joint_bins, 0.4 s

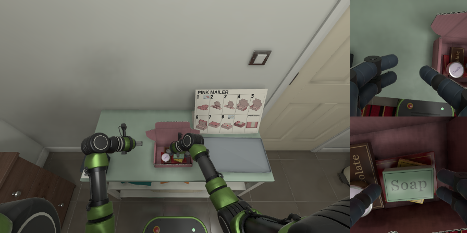R joints -20 5 80 35 -66 100, 511 -20 61, 12 -4 -99, -4 -100 4, 67, tips 0 -42 145, 12 42 147, -12 41 147. L joints 11 -12 123 44 -92 79, 490 209 239, 44 1 -90, 2 -100 0, 26, tips 0 22 145, 12 -21 146, -12 -21 147. Torso joints 738. Base. Head 0 54. Camera 135 1 985, 57 0 -82, 0 -100 0

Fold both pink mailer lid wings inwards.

152 104 178 125 114 127 107 128 134 127 128 123 128 128 123 128 128 128 128 128 128 128 51 128 128 128 128 128 128 128 128 128 128 128 128 128 128 128
